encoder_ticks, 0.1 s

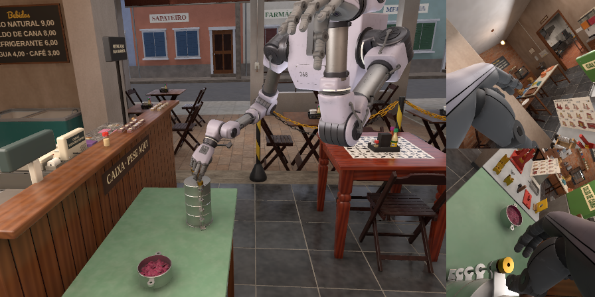R joints -31 33 116 24 -42 -23, 341 -394 1048, 16 -26 -95, 85 53 -1, 36, tips 15 21 124, 23 72 126, 5 73 125, -11 40 66, -27 38 59. L joints 52 3 126 0 -106 0, 566 291 1588, 57 5 -82, -82 -2 -57, 96, tips 15 12 123, 26 -105 124, 5 -106 125, -16 -106 122, -40 -102 103. Torso joints 748. Base. Camera 1082 676 1601, -60 -74 -31, -77 64 -3
1697,2418,3366,2323,1576,1789,36,15,21,124,23,72,126,5,73,125,-11,40,66,-27,38,59,2635,2082,3482,2050,841,2050,96,15,12,123,26,-105,124,5,-106,125,-16,-106,122,-40,-102,103,748,0,0,2048

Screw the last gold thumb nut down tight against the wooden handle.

1695,2422,3365,2330,1582,1784,36,15,21,124,22,72,126,5,73,125,-12,40,66,-27,37,60,2636,2082,3481,2049,840,2050,96,15,12,123,26,-105,124,5,-106,125,-16,-106,122,-40,-102,103,748,0,0,2048
